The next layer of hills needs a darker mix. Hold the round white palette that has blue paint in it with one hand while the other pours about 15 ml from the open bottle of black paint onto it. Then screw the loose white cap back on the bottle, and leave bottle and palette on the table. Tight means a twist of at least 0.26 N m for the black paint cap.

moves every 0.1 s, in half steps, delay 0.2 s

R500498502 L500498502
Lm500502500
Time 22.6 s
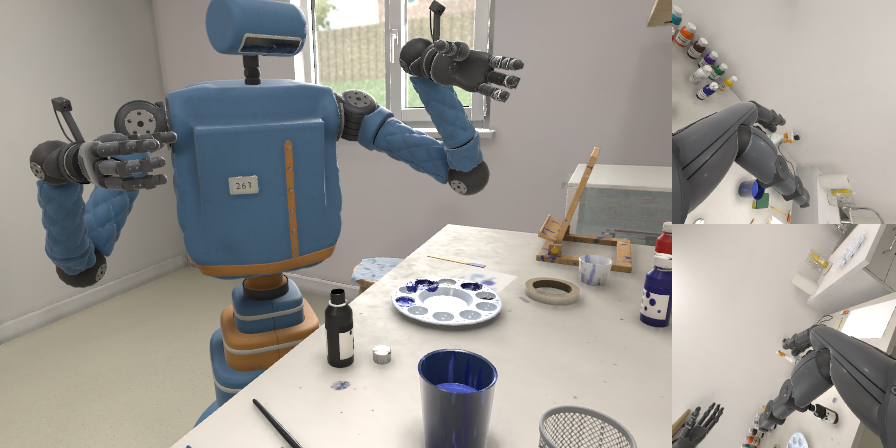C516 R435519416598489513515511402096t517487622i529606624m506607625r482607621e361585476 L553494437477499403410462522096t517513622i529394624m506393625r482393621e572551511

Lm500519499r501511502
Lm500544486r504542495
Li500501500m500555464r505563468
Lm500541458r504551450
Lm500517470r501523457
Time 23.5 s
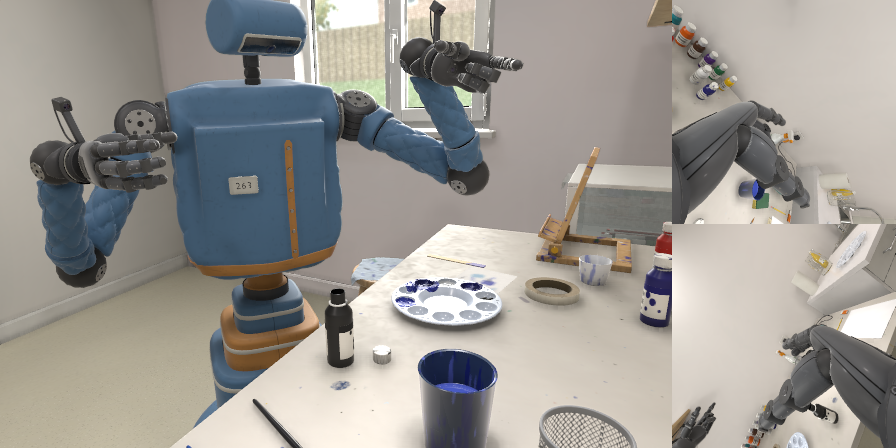C516 R435519416598489513515511402096t517487622i529606624m506607625r482607621e361585476 L553494436477499403410462522071t517513622i529395624m506456578r487461570e572551511

R515524494497498506500t500511502i499489501m500488500r501488500 L506524501507512481500t500489502i498516502
R526538490497496508500t500512501i499493501m500488500r501489500 L512536500508518475500t500488501i499513500
R532548486495498509500t500505500i500495500m500495500r500496500 L514540498510520471500t500488500i499509499
R535554485494498511500t500503500i500496500m500497500r500497500 L512540498511518469500t500490500i499510500
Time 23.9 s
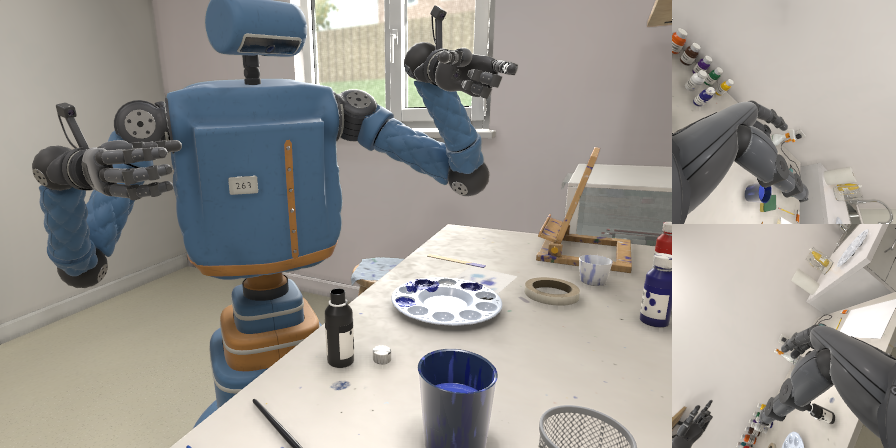C516 R438525414599492515516510402082t517498624i528596625m506596625r483596621e362585477 L555499436469507405408472528053t517503624i527410625m506456575r487460567e575554519

R537558485494496511500t500503500i500497500 L510540497511518469500t500488500i499512500
R537562483494496511500t500512501i500494501m500495500 L510540497513520469500t500488500i499512500
R539562481492496511500t500503500i500498500m500499500e522508499 L512542498512520471500t500490500i499512500e518492555
R539562483492496513500t500497500i500501500e525508498 L512540498510520471500t500491500i500505500
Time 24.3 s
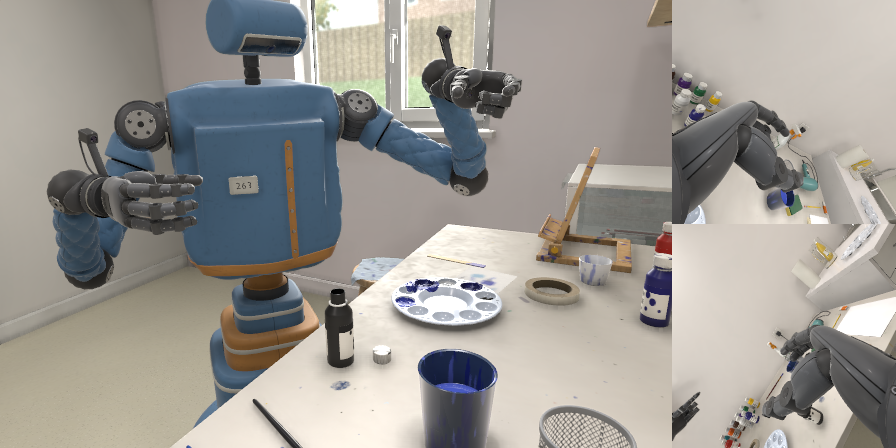C516 R446538410598502518518506402072t517503624i528592625m506593625r483593621e364587478 L557509435459524412409491540033t517489624i526423625m506456575r487460567e579555532

R539560483494496513500t500494499 L510540497511520469500t500493500i500505500
R537560483494496511500 L508540497511520469500t500491500i500504500
R537560483494498511500 L509542495512518471500t500498499i499508498
R540560486494498511500 L511540495512518471500t501484496i498519494m500501497r500500497
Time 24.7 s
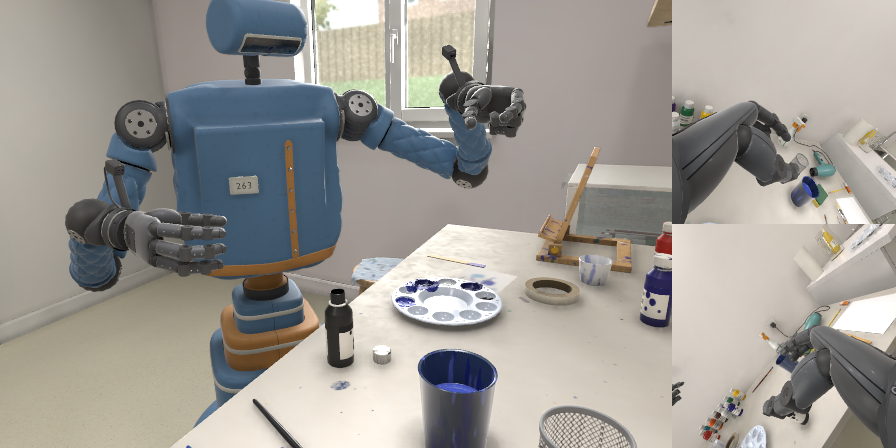C516 R456553406597512521521503402075t517501624i528593625m506593625r483593621e369588477 L560520434454541422416507554019t517479624i525431625m506456575r487460567e582553542

R542560490495498509500 L510540497511520469500t500499500i500501500m500501500r500499500
R543556494495498507500e532508501 L508542497511520469500t501490498i500505499m500500499r500500499
R543552498497498506500e534508501 L507540497511520469500t499505502i501490503m500500502r500500502
R540548502497500506500e530508502 L507540497511520469500
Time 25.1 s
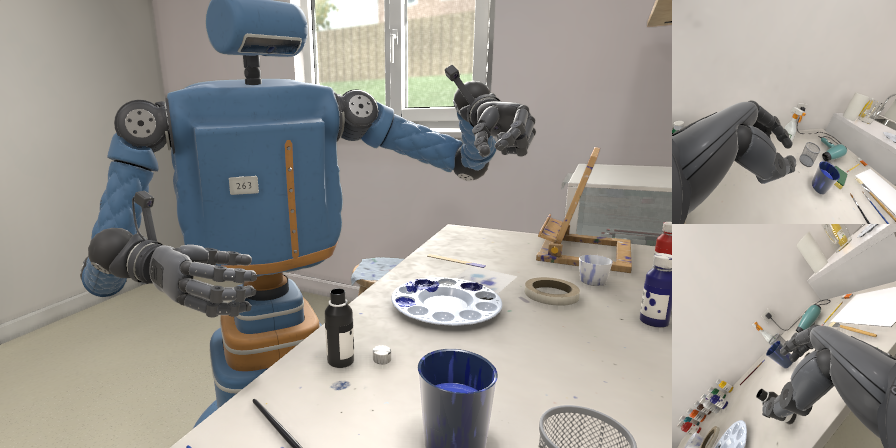C516 R467569403595520523523500403076t517500623i528593625m506593625r483593621e374589477 L562532433455561434430521568004t518469622i525441623m506456574r487459566e584548547

R536542503497500504500e528506504 L509540495513518469500t499505501m500500501r500500501
R533538507 L509540495513518469500
R531532509 L507540497511520469500i500499500
R527528508 L505540497510520471500
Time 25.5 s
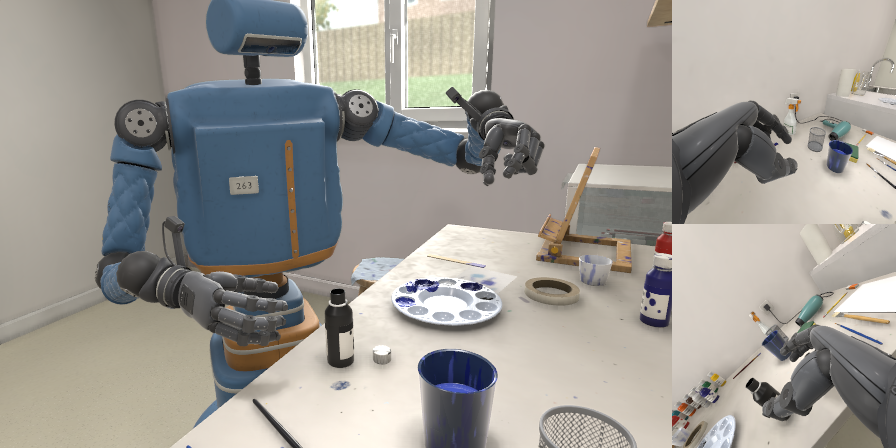C516 R474578404595522523524500403076t517500623i528593625m506593625r483593621e380591478 L565541433461574445445529578013t517474623i525434625m506456575r487460567e586545548

R523524507 L507540497510518471500
R516516504 L505538497510518471500
R506504503 L505534497510516473500
L502522498507512483500
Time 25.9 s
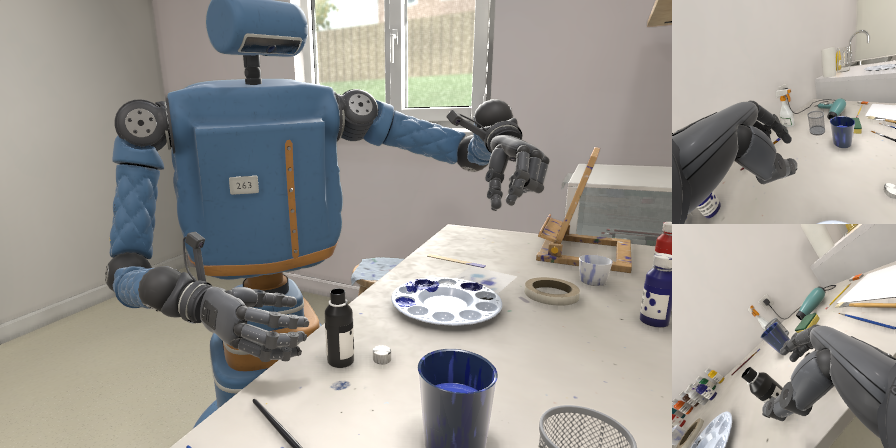C516 R480584405595522523523500403076t517500623i528593625m506593625r483593621e384592479 L567551432472586457464532588013t517474623i525433625m506456575r487460567e586544547

hold
L498498502500500498500
hold
hold
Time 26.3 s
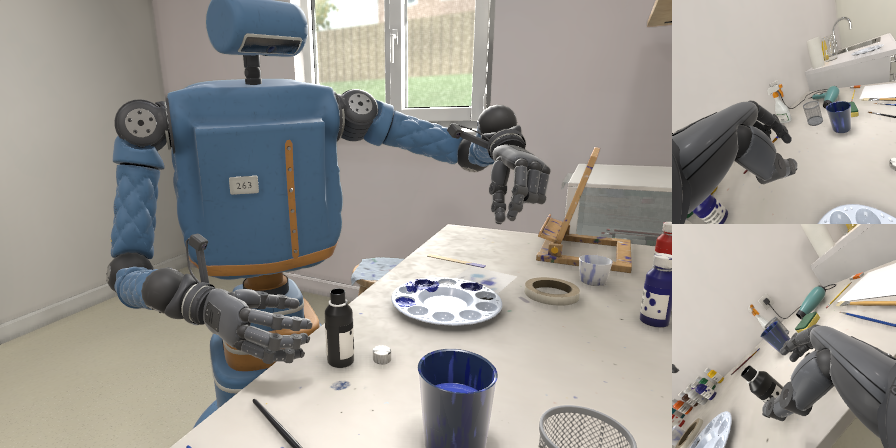C516 R480584405595522523523500403076t517500623i528593625m506593625r483593621e384592479 L568554432477589461471532590013t517474623i525433625m506456575r487460567e586544546

hold
hold
R496496501 L495494503
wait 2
R498496502
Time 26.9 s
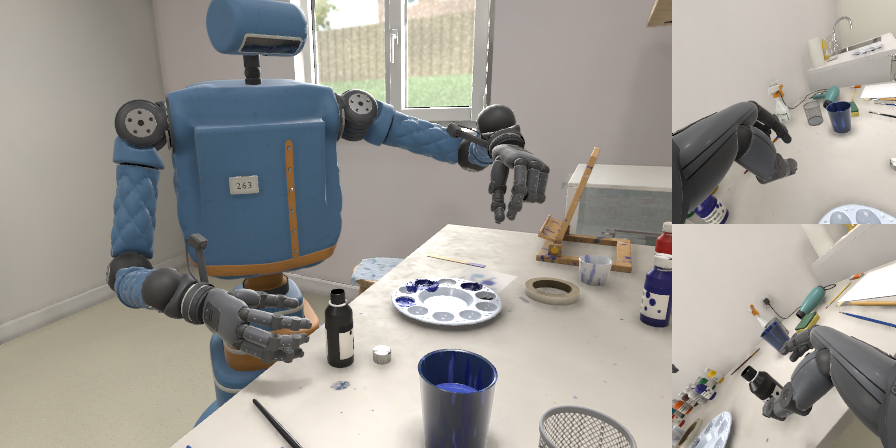C516 R480583405595522523523500403076t517500623i528593625m506593625r483593621e384592479 L567554432477589461471532590013t517474623i525433625m506456575r487460567e586544546

hold
R502498502t500504500i500499500m500497500r500498500 L498498502500502498500
R521508509t500506500i500497500m500495500r500495500e503496490 L497506504497514493500
R542518514t500506500m500495500e512496488 L499514508494526489500
R551522513t500506500i500497500m500495500r500495500e514496484 L501518508492530487500
R551522513t500505500i500497500m500495500r500495500e518496484 L501516508490532486500
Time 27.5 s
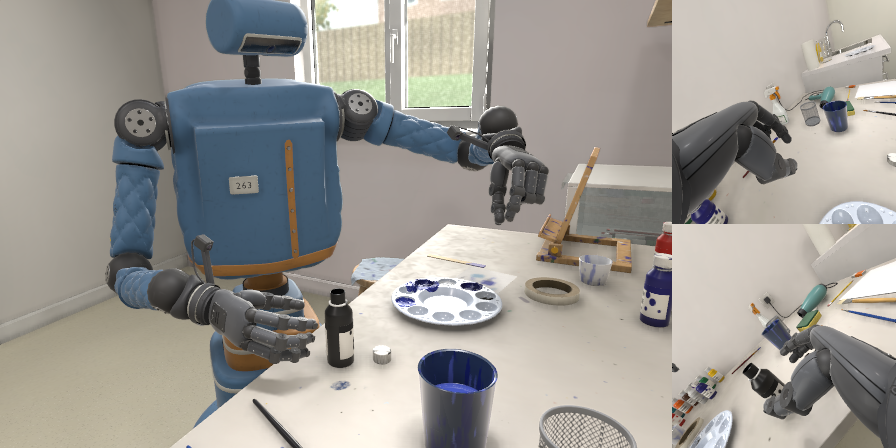C516 R485586407595522523524500403067t517505623i528590625m506588625r484589621e385592478 L567556432477589462482535592013t517474623i525433625m506456575r487460567e586543548

R537514511t500505500i500497500m500495500r500495500e518496488 L499516508490534486500
R525506510t500505500i500497500m500495500r500495500e513496492 L499518508490534484500
R513502506t500504500i500497500m500495500r500495500e506496489 L499518508490532484500
R506502503t500504500i500497500m500495500r500495500e500494488 L497518508492532485500
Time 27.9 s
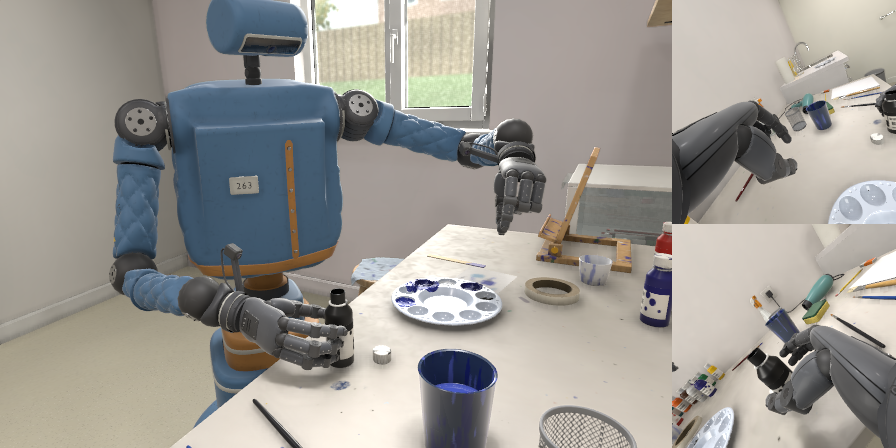C516 R494590409595522523523500403057t517511623i527587625m506582625r484583621e388591476 L568561434477589461510542590013t517474623i525433625m506456575r487460567e586543550

Rt500504500i500497500m500495500r500495500e497496492 L497518510492534485500
Rt500504500i500496500m500495500r500495500 L499518510492534485500
Rt500503500i500496500m500495500r500495500 L499520508492534485500
Rt500503500i500496500m500495500r500495500 L499518508490534484500
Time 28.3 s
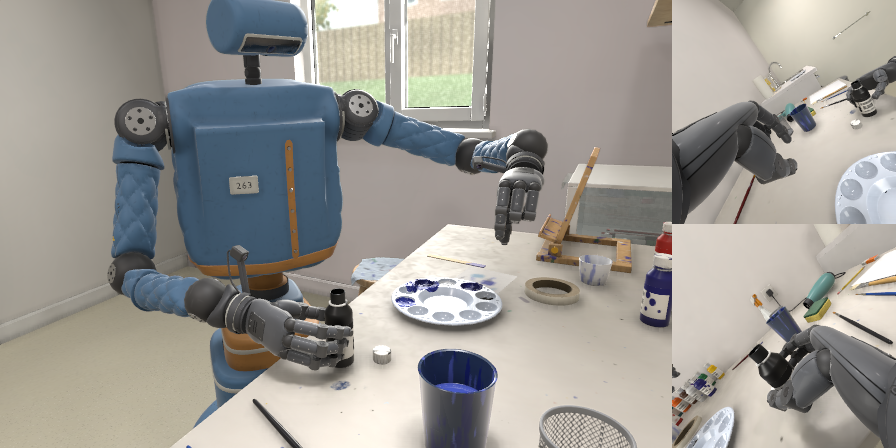C516 R495590409595522523523500403046t517517623i527582625m506575625r485576621e387590475 L568566436476589461540545580013t517474623i525433625m506456575r487460567e585547548

Rt500503500i500495500m500495500r500495500 L499518508490534484500
Rt500499500i500495500m500500499r500495500 L499518508492532485500
Ri499494500m500501500r500495500 L499518508492532485500
Ri499494500r500498500 L499518508492532485500
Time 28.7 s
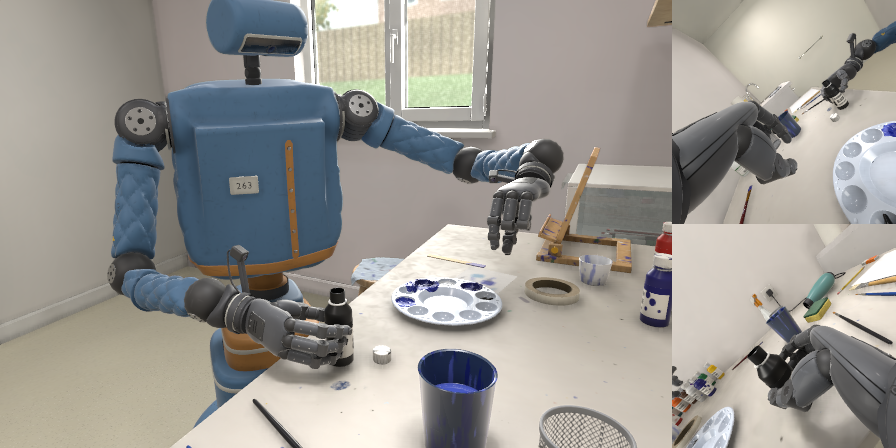C516 R495590409595522523523500403041t517517624i526577625m506573625r485571621e387590475 L568570437476589461561545565013t517474623i525433625m506456575r487460567e582552543

Ri499494499r500500499 L499518508492532485500
Ri499493500r500501500 L499518508492534485500
Ri500497500 L499518508492534485500
Rt500511499i500495499m500497499r500499500 L499518508490532484500
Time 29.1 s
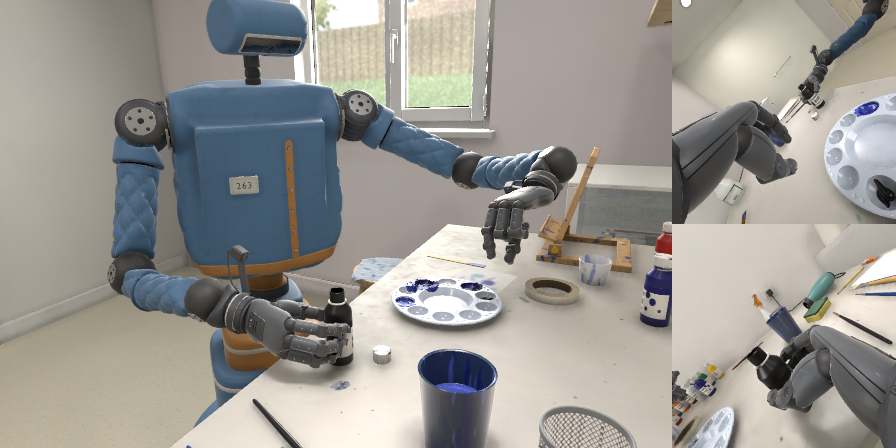C516 R495590409595522523523500403041t517515624i526571625m506574625r485570621e387590475 L568575438476589461580541544013t517474623i525433625m506456575r487460567e581554536

Rt501522496i499491497m500494498r500497499 L499518510490532484500
Rt502529494i499486496m500492498r500496499 L499518508492532485500
Rt502526494i499485496 L499518508492532485500
R498496502t502526493i499483495m500492498 L497516508492532485500
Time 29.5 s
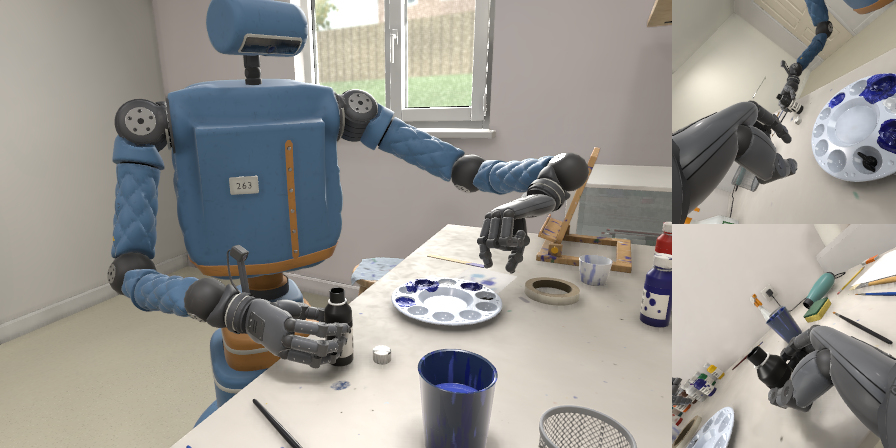C516 R495590409595522523523500403036t517518623i526571625m506572624r485570621e387590475 L569580440477589461592533520013t517474623i525433625m506456575r487460567e579554530

R498492502 L499518508492532485500
R498488502 L499518508492532485500
R500482502500500500500 L497518506492532485500
R497474504 L497520504492534485500
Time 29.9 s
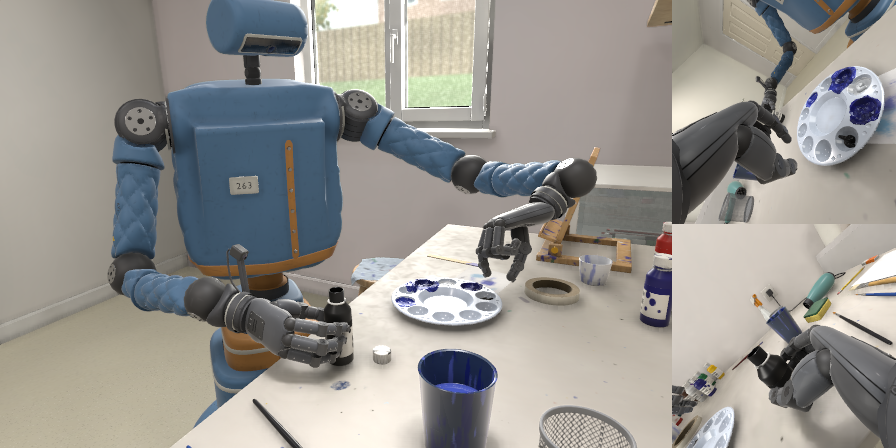C516 R495590409595522523523500403036t516519623i526570625m506571624r485570621e387590475 L569585441477589461597523494013t517474623i525433625m506456575r487460567e578553525

R499470506 L497522504492534485500
R501468510e499496494 L497520504492532485500
R502466514e495494489 L498520502492528487500
R504464517t504527494e501496494 L498518500494526489500
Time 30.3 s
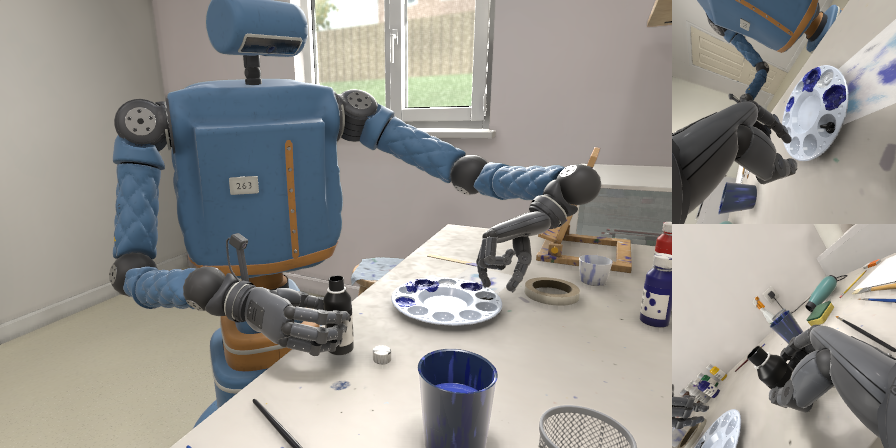C516 R495584410595523523523500403036t516519623i526570625m506571624r485570621e388590475 L569590442477589461594510467013t517474623i525433625m506456575r487460567e576552519

R509470520e503498494 L498516502495524489500
R510478518e499496490 L498510502495520489500
R505486511e499496492 L497506504497512493500
hold
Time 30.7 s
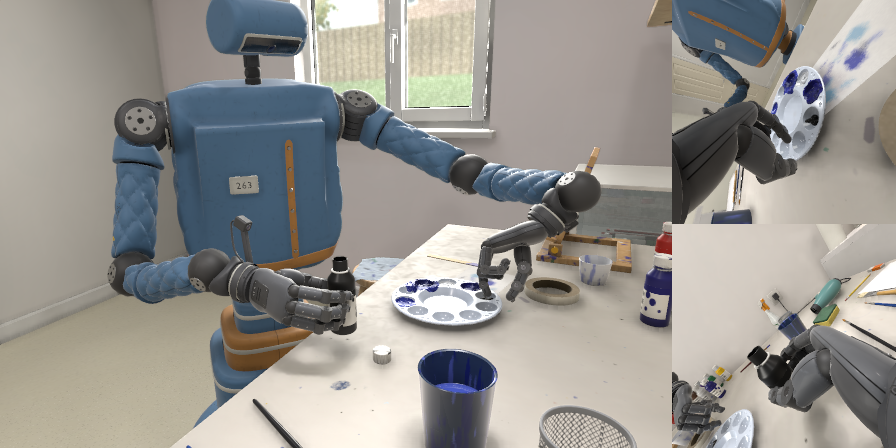C516 R497578414595523523523500403036t517518624i526570625m506571624r485569621e387590474 L569594442477589461587501450013t517474623i525433625m506456575r487460567e575552515

hold
hold
R516498516506494503500 L498502500505490505500
R536498533513490506500e521492483 L498506498513478510500
R550498546519486509500e521486469 L499508496516476512500
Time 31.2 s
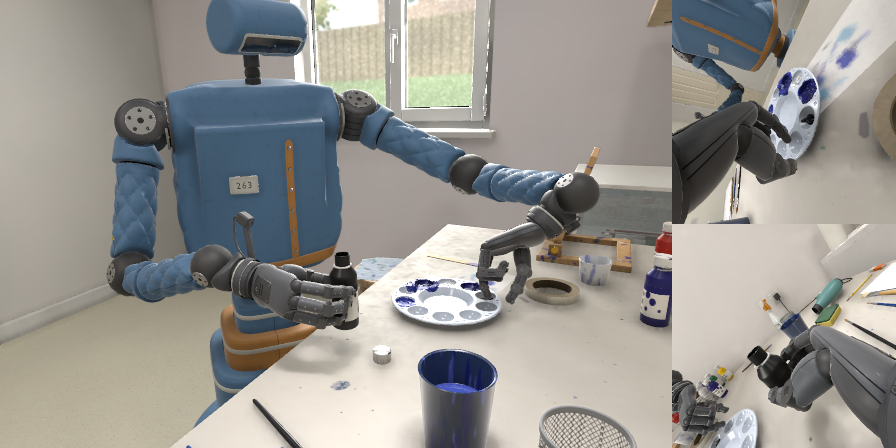C516 R499578416594523525525502403036t517518624i526570625m506571624r485569621e388590474 L569595442476589462587502451013t517474623i525433625m506456575r487460567e574552515

R555498552523484509500e522478457 L496508497514478514500
R558498557525484512500e527472455 L496510497512480512500
R560498561523486511500e532470458 L498512500509484507500
R561500565521488511500e541478470 L498514500505490505500
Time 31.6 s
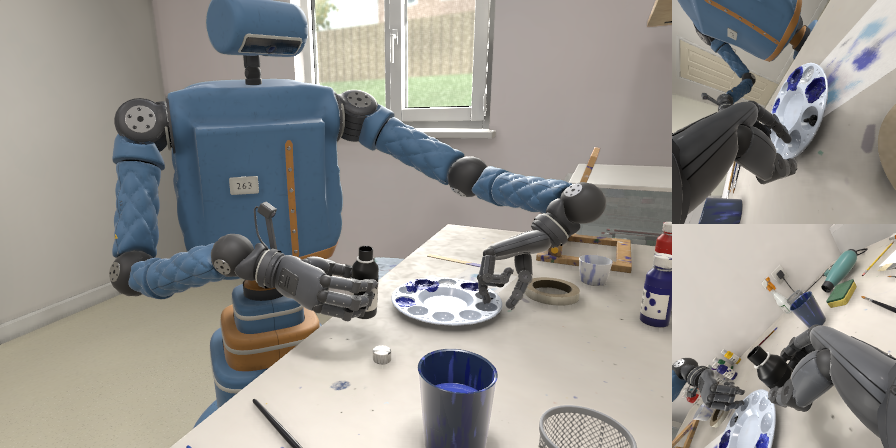C516 R509578425590524537534518408036t517518624i526570625m506571624r485569621e394586466 L569598441474591467593515466013t517474623i525433625m506456575r487460567e573553513

R561500569521490509500e554488492 L498514502
R558500571521492509500e553490498 L496506501
R554498574517494509500e549488497
R548500572515496508500
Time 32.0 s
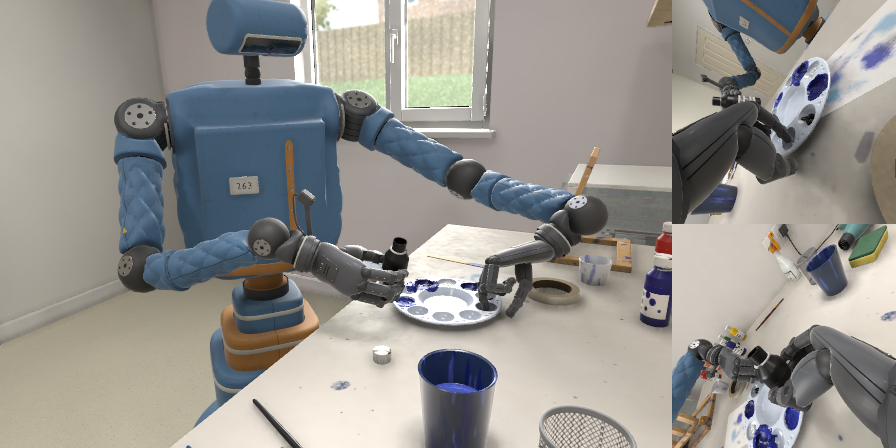C516 R524579441584524549539536415036t517518624i526570625m506571624r485569621e404582463 L569601441473591469594519473013t517474623i525433625m506456575r487460567e572554512

R545498565513498508500e547494511
R538500560511500508500e538490503
R533498551509500505500e531486496 Lt501501501
R526498542508500503500e525484492
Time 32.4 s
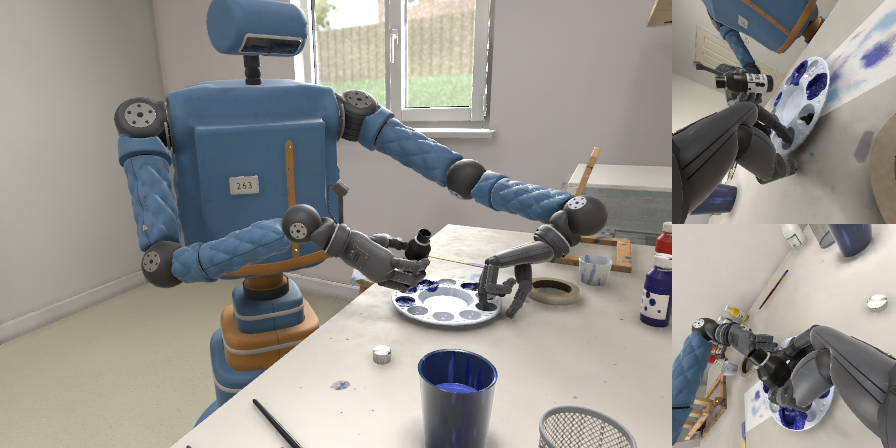C516 R536579457581523554538549421036t517518624i526570625m506571624r485569621e413581464 L569601441473591469594519473013t516474623i525433625m506456575r487460567e572554512

R519498535506500503500e520484489
R509498520e511488492
R501498506e505494495
hold
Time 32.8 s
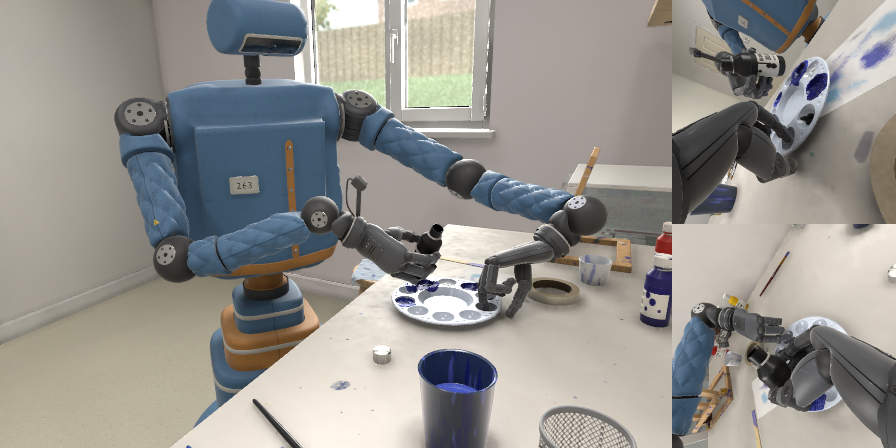C516 R541580465581523555537553424036t517518624i526570625m506571624r485569621e418578463 L569601441473591469594519473013t517474624i525433625m506456575r487460567e572554512

Lt501502500
Lt501497500i500502500
R498498502502500502500 Lt500494500i499505500
R498500502506500503500e502490486
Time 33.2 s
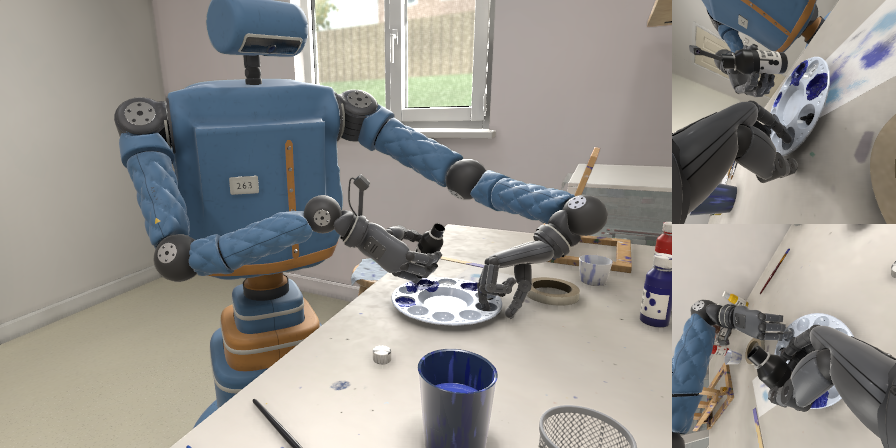C516 R541580465580523555537553424036t517518624i526570625m506571624r485569621e417578463 L569601441473591469594519473013t517474624i525433625m506456575r487460567e572554512

R497500504508500503500e501486482 Lt500494500i499505500
R495502503509500505500e500486484 Lt501495500i500505500
R493502505509500507500e500486484 L497498504t501495500i500505500
R495504505511500508500e500484484 Lt501497499i500503499
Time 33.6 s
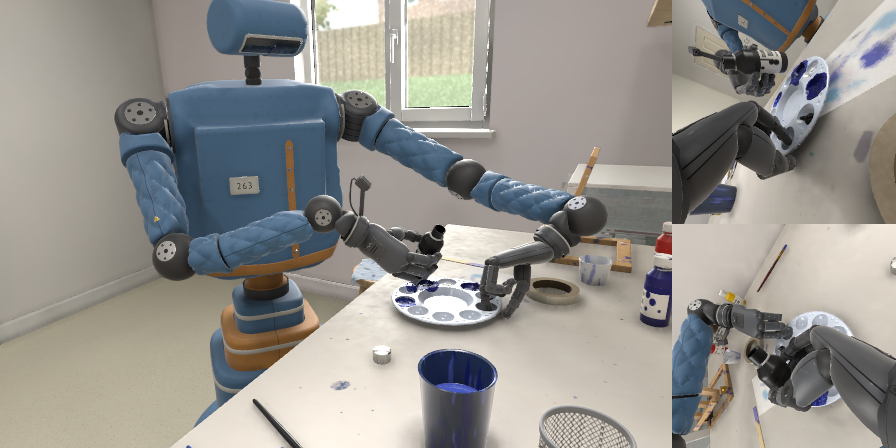C516 R541581465580522556536557426036t517518624i526570625m506571624r485569621e418576460 L569601441473591469594519473003t516467624i525439625m506456575r487460567e572554512

R495504507513500506500 Lt501490496i499510496m500500498r500500498
R495502505513500506500e502484484 Lt502482493i498518492m500500497r500500497
R495504505513500508500 Lt503480492i499520491m500500497r500500497
R495504503513500508500e505482482 Lt504478491i498521490m500500497r500500497
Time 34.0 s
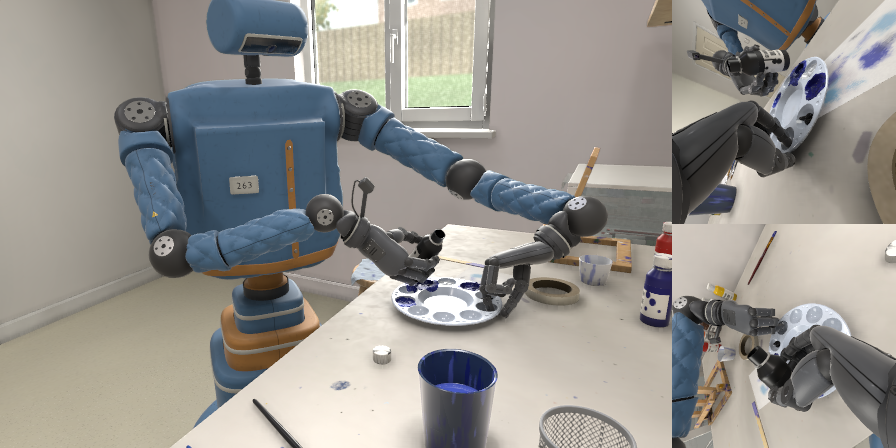C516 R540582466579521558532566432036t517518624i526570625m506571624r485569621e418573457 L569601441473591469594519473000t516464623i524442624m506456574r487460566e572554512

R497502504511500508500 Lt505476490i498521489m500500497r500500497
R496500501507500505500e504484486 Lm500500497r500500497
Lm500500497r500500497
Lm500500497r500500497
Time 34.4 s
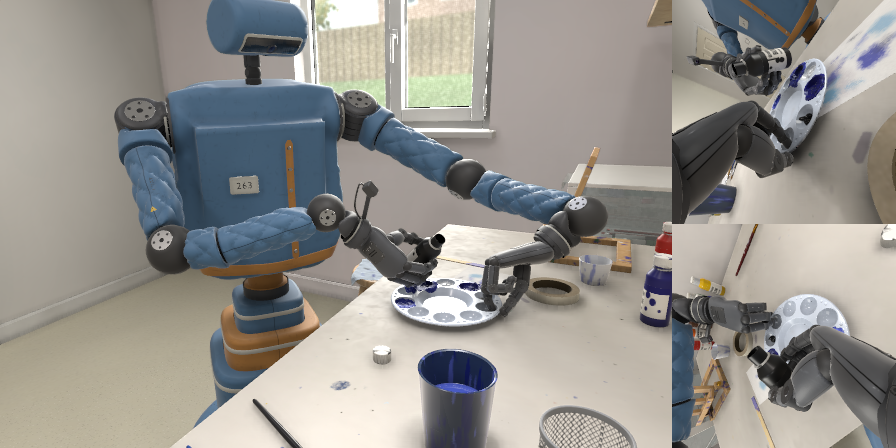C516 R539583467578520559528573438036t517518624i526570625m506571624r485569621e418570454 L569601441473591469594519473000t515463623i524444624m506456570r487460562e572554512

R498496502
Lt506476490m500500497r500499498
hold
hold
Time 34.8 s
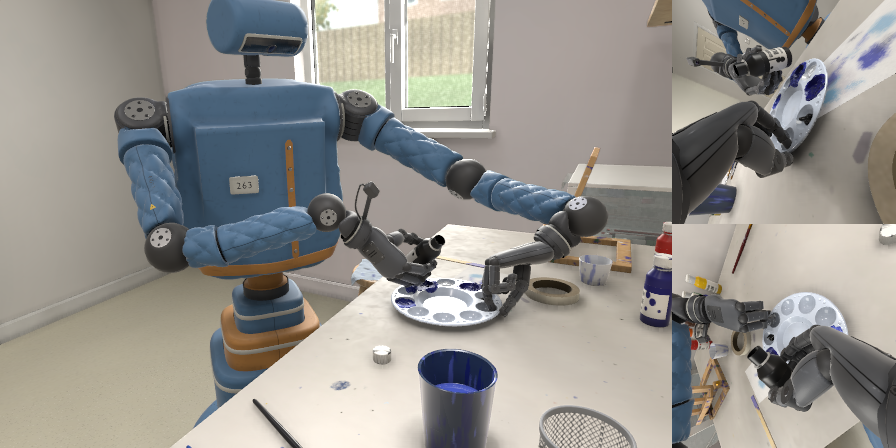C516 R539583467578520560528574439036t517518624i526570625m506571624r485569621e418570454 L569601441473591470594519473000t514463623i524445623m506456566r487459559e572554512

Lt507476490m500499498r500499499
hold
R498498502502500500500
R496498501508500503500
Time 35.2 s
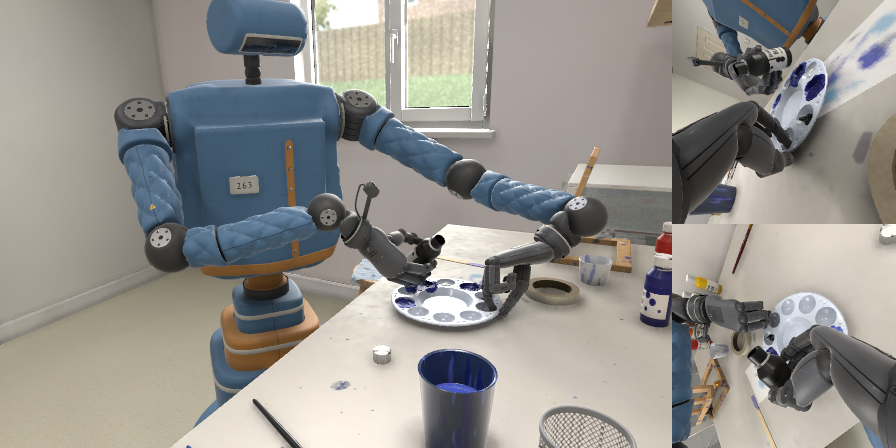C516 R539583467578520560528574439036t517518624i526570625m506571624r485569621e418570454 L569601441473591470594519473000t515463623i524444623m506455563r487458557e572554512

R494500499511500506500
R496500499513500508500
R495500503511500508500
R495498503507500505500
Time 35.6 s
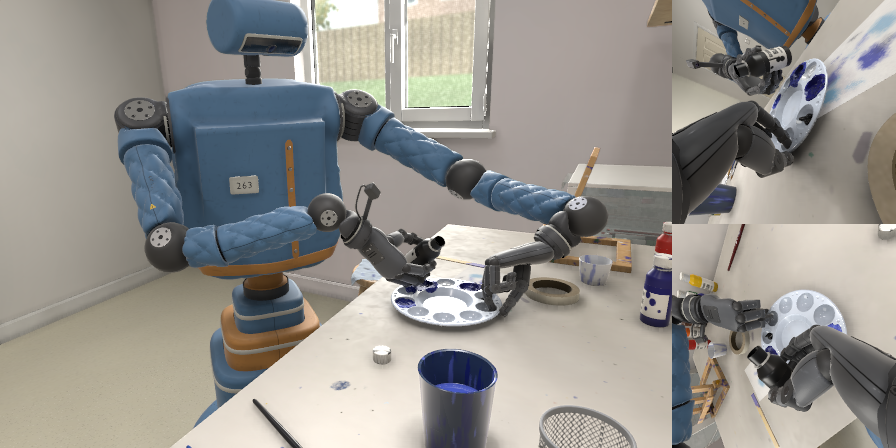C516 R539584467577519561525578443036t517518624i526570625m506571624r485569621e419569453 L569601441473591470594519473000t515463623i524444623m506455563r487458557e572554512

hold
hold
hold
hold
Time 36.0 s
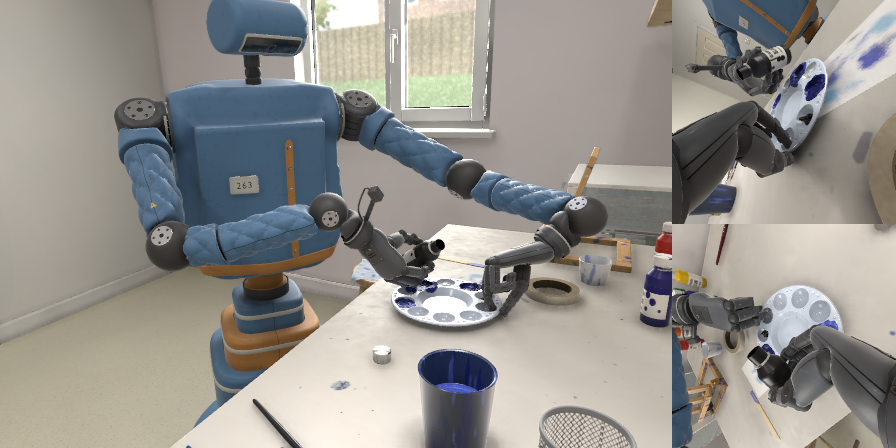C516 R538584467576519562523582447036t517518624i526570625m506571624r485569621e419569453 L569601441473591470594519473000t515463623i524444623m506455563r487458557e572554512

R497498504504498503500e503492494
R497500504509500505500e506486489
R497502504511500506500
R496500501511500506500e505486491
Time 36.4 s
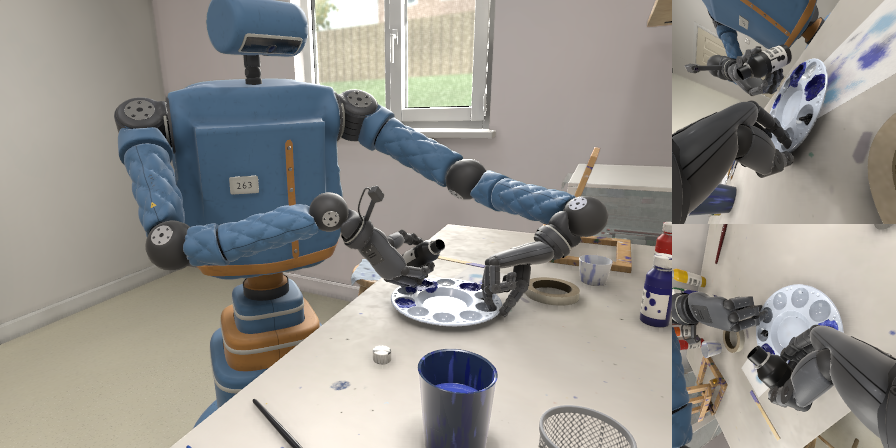C516 R538584467576518563522583449036t517518624i526570625m506571624r485569621e419567452 L569601441473591470594519473000t515463623i524444623m506455563r487458557e572554512

hold
R498498502502500502500
R498498502
hold
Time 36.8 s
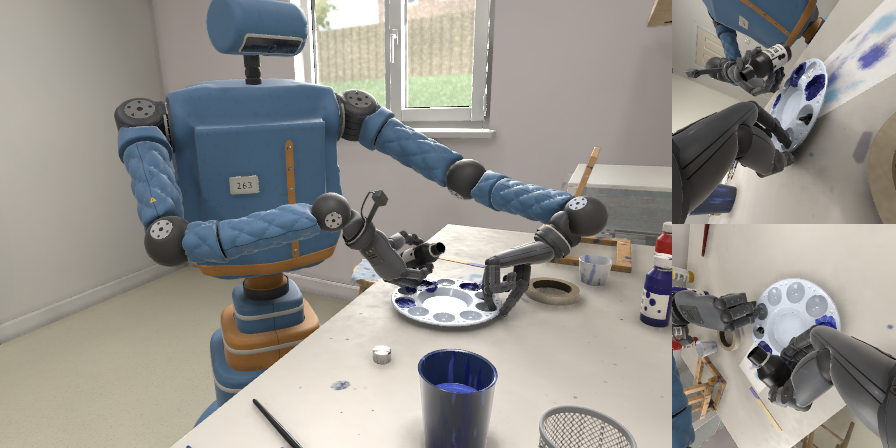C516 R538585468575517564519587455036t517518624i526570625m506571624r485569621e420565451 L569601441473591469594519473000t515463623i524444623m506455563r487458557e572554512

hold
R498500502508500503500e503488490
R495502503513500508500e506478485 Lt508476489
R496500501509500505500
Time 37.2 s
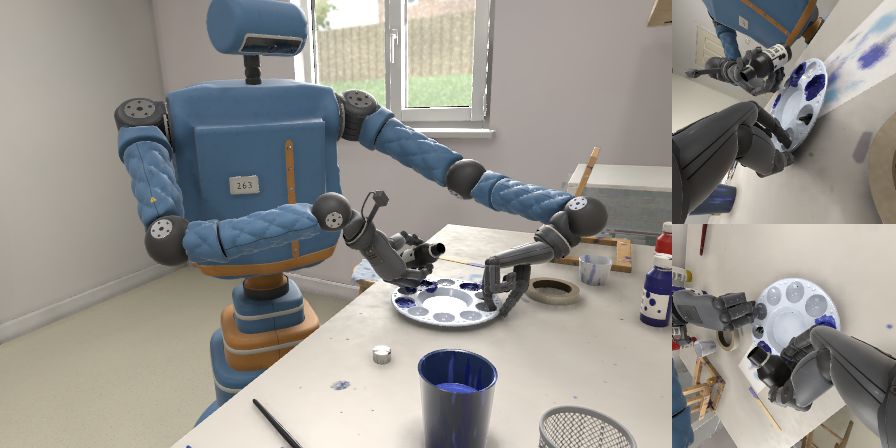C516 R538585468575517564518588456036t517518624i526570625m506571624r485569621e420564450 L569601441473591470594519473000t515463623i524444623m506455563r487458557e572554512

Rt502529493i499482496m500491498
hold
hold
hold
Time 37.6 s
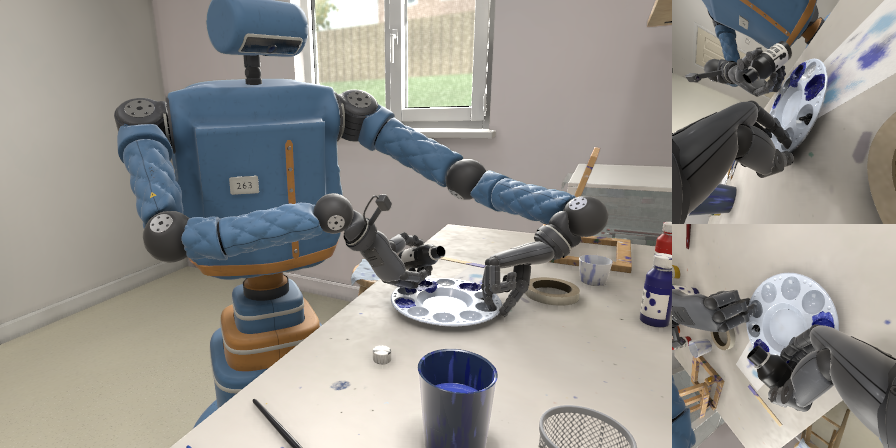C516 R538585468575516565515591461035t517519624i526570625m506571625r485569621e420563449 L569601441473591470594519473000t516463623i524444624m506455563r487458557e572554512

R498498502505500505500e505490495
R497500504511500508500e507486493
hold
R498498502502500500500
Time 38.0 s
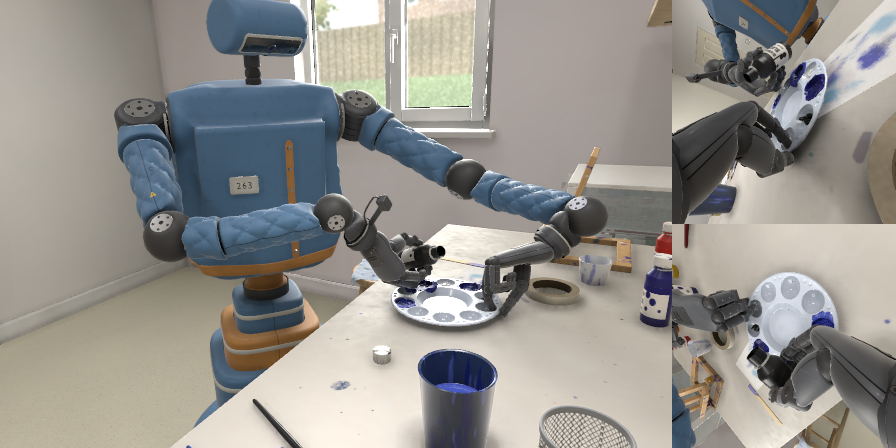C516 R538586468574515565513592463035t516518624i526570625m506571625r485569621e421561448 L569601441472591470594519473000t516463623i524444624m506455563r487458557e572554512

hold
hold
hold
hold
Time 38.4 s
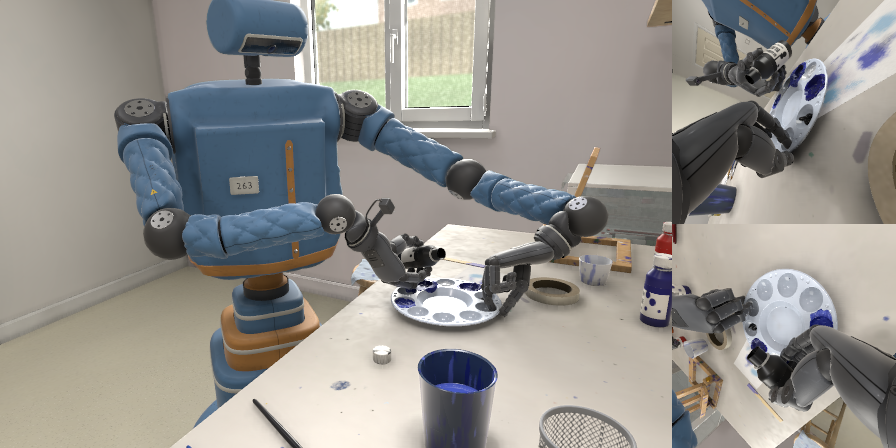C516 R538586468574515565512593465035t516518624i526570625m506571625r485569621e421561448 L569601441472591470594519473000t516463623i524444624m506455563r487458557e572554512

hold
hold
hold
R496498501506500503500e505492497
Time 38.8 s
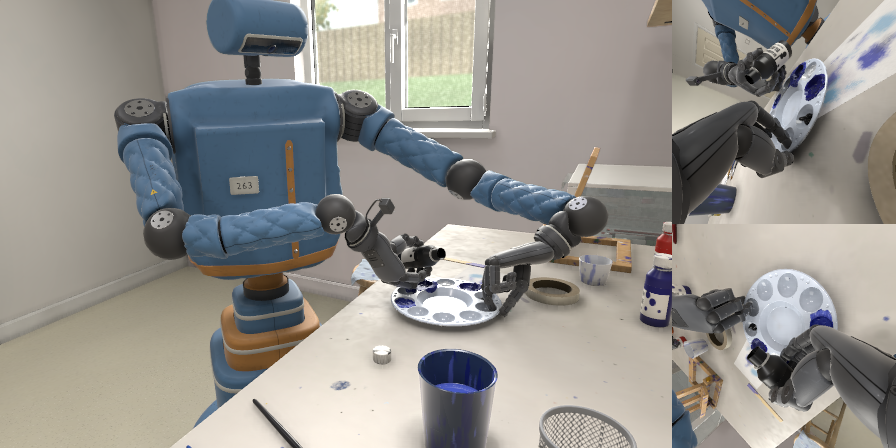C516 R538586468574515565512593465035t516518624i526570625m506571625r485569621e421561448 L569601441472591470594519473000t516463623i524444624m506455563r487458557e572554512

R495498503509500505500e507486495
R498496502508500503500
hold
hold
